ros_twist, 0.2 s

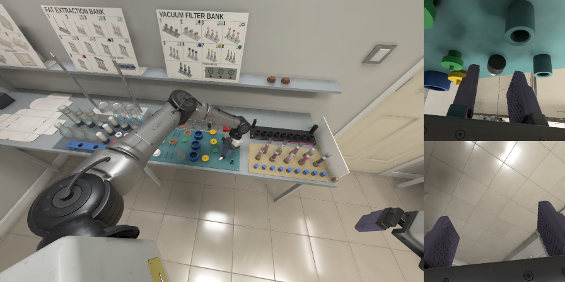R 464 -138 1199, 0 0 -100, 0 -100 0, 94. L 504 358 836, -52 -7 -85, 12 -99 1, 36. Head 55 54. Camera 201 60 1514, 33 48 -81, 82 -57 0

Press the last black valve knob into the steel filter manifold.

right_twist: {linear: {x: 0.000, y: 0.000, z: 0.000}, angular: {x: 0.00, y: 0.00, z: 0.00}}
right_gripper: {position: 0.094}
left_twist: {linear: {x: -0.018, y: -0.007, z: -0.030}, angular: {x: 0.03, y: -0.01, z: 0.04}}
left_gripper: {position: 0.036}
head: {pan: 0.00, tilt: 0.00}
